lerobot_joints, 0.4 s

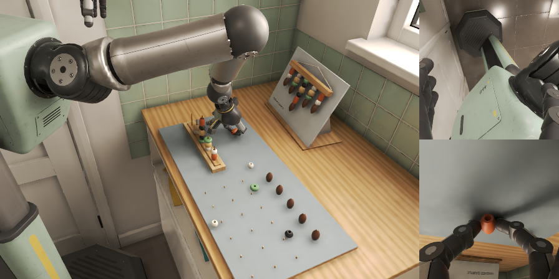R joints -37 114 1 118 -31 -20 52, 488 -472 31, 42 -12 -90, 31 95 2, 16, tips 0 -19 145, 23 100 131, 0 15 147, -23 102 129. L joints 162 -12 -95 82 -65 85 -127, 227 -169 480, -22 3 -98, -82 -55 17, 126, tips 0 76 145, 23 -74 147, 0 -74 147, -23 -74 147. Torso joints 754. Camera -411 -705 728, 73 27 -63, 35 -94 1
{"right_j1.pos": -37.1, "right_j2.pos": 114.4, "right_j3.pos": 1.3, "right_j4.pos": 118.0, "right_j5.pos": -31.2, "right_j6.pos": -19.8, "right_j7.pos": 52.2, "right_grip.pos": 12, "right_thumb_x.pos": 0.0, "right_thumb_y.pos": -18.7, "right_thumb_z.pos": 145.4, "right_index_x.pos": 23.0, "right_index_y.pos": 100.5, "right_index_z.pos": 131.1, "right_middle_x.pos": 0.0, "right_middle_y.pos": 14.6, "right_middle_z.pos": 147.1, "right_ring_x.pos": -23.0, "right_ring_y.pos": 102.4, "right_ring_z.pos": 128.8, "left_j1.pos": 161.8, "left_j2.pos": -11.7, "left_j3.pos": -95.2, "left_j4.pos": 81.7, "left_j5.pos": -65.1, "left_j6.pos": 84.7, "left_j7.pos": -126.8, "left_grip.pos": 100, "left_thumb_x.pos": 0.0, "left_thumb_y.pos": 75.7, "left_thumb_z.pos": 144.9, "left_index_x.pos": 23.0, "left_index_y.pos": -74.1, "left_index_z.pos": 146.5, "left_middle_x.pos": 0.0, "left_middle_y.pos": -74.1, "left_middle_z.pos": 146.5, "left_ring_x.pos": -23.0, "left_ring_y.pos": -74.1, "left_ring_z.pos": 146.5, "t1.pos": 753.5}

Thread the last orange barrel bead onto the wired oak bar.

{"right_j1.pos": -29.6, "right_j2.pos": 114.2, "right_j3.pos": -1.6, "right_j4.pos": 119.9, "right_j5.pos": -34.6, "right_j6.pos": -17.6, "right_j7.pos": 53.0, "right_grip.pos": 0, "right_thumb_x.pos": 0.0, "right_thumb_y.pos": -15.7, "right_thumb_z.pos": 143.4, "right_index_x.pos": 23.0, "right_index_y.pos": 96.3, "right_index_z.pos": 134.3, "right_middle_x.pos": 0.0, "right_middle_y.pos": 7.4, "right_middle_z.pos": 144.8, "right_ring_x.pos": -23.0, "right_ring_y.pos": 98.3, "right_ring_z.pos": 132.9, "left_j1.pos": 161.9, "left_j2.pos": -11.6, "left_j3.pos": -95.0, "left_j4.pos": 81.8, "left_j5.pos": -65.2, "left_j6.pos": 84.7, "left_j7.pos": -126.7, "left_grip.pos": 100, "left_thumb_x.pos": 0.0, "left_thumb_y.pos": 75.7, "left_thumb_z.pos": 144.9, "left_index_x.pos": 23.0, "left_index_y.pos": -74.1, "left_index_z.pos": 146.5, "left_middle_x.pos": 0.0, "left_middle_y.pos": -74.1, "left_middle_z.pos": 146.5, "left_ring_x.pos": -23.0, "left_ring_y.pos": -74.1, "left_ring_z.pos": 146.5, "t1.pos": 753.6}
